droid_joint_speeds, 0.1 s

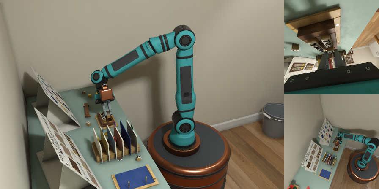R joints 22 -1 121 45 80 -124, 573 -40 58, 7 72 -69, -100 9 0, 19. Camera 983 1247 960, -38 -78 -50, -90 44 -1

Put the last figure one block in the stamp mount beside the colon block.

[0.00, 0.01, 0.03, 0.00, -0.02, -0.03, 1.00]
